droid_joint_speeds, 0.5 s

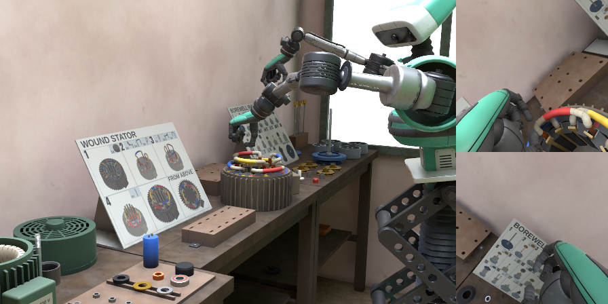R joints 121 74 -91 82 82 -84 23, 540 -484 1094, -12 3 -99, 96 -26 -13, 13, tips 17 27 106, 17 67 108, 6 44 74, -10 40 66, -22 39 60. L joints 110 22 -109 93 59 -47 64, 591 -51 931, 13 -6 -99, -90 42 -14, 8, tips 17 -31 106, 18 -63 108, 7 -44 74, -9 -40 65, -22 -39 59. Torso joints 222. Base. Camera 260 1711 1250, 21 -96 -18, -98 -21 1

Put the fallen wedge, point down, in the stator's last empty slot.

[0.01, 0.00, 0.00, 0.00, 0.00, -0.01, -0.01, 0.86, 0.000, 0.000, 0.000, 0.000, 0.000, 0.000, 0.000, 0.000, 0.000, 0.000, 0.000, 0.000, 0.000, 0.000, 0.000, 0.25, 0.74, -0.08, 0.40, 0.32, 0.09, -0.51, 0.70, -0.003, 0.026, 0.001, -0.003, -0.025, -0.001, 0.000, 0.000, 0.000, 0.000, 0.000, 0.000, 0.000, 0.000, 0.000, -0.003, 0.000, 0.000, 0.000]
